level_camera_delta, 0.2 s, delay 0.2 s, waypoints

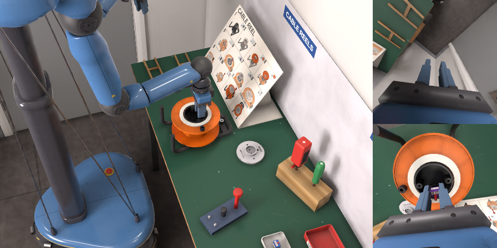R 53 1377 1217, 0 100 0, -30 0 95, 23. L -186 1289 1721, 10 99 12, -77 0 64, 24. Base. Camera 1496, 0 77 64, 100 0 0

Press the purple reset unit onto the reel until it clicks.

R500512500501499500477 L501500500 B500500500
